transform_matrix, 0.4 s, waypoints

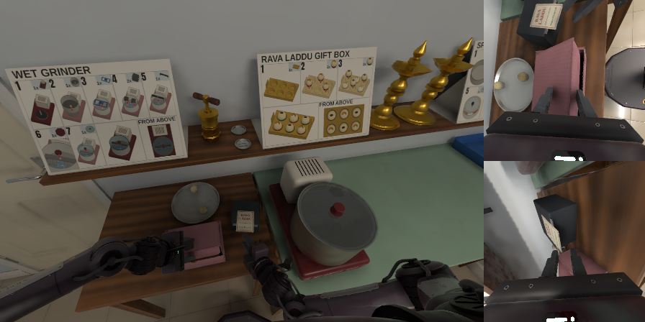R 400 -67 888, 85 27 -45, -49 11 -86, 24. L 389 130 920, 33 -37 -87, -94 -2 -34, 46. Base. Head -9 46. Camera 133 -11 1601, 69 -11 -72, -15 -99 0
right matrix: 0.186 -0.492 0.851 0.400 -0.957 0.106 0.270 -0.067 -0.223 -0.864 -0.451 0.888; gripper: 0.024
left matrix: -0.108 -0.940 0.325 0.389 -0.931 -0.020 -0.365 0.130 0.349 -0.342 -0.872 0.920; gripper: 0.046
base: 0.000 0.000 0.000
head: -0.151 0.801

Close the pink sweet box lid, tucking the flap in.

right matrix: 0.185 -0.492 0.851 0.400 -0.957 0.106 0.270 -0.067 -0.223 -0.864 -0.451 0.888
left matrix: -0.062 -0.976 0.207 0.380 -0.929 -0.020 -0.369 0.130 0.364 -0.215 -0.906 0.907
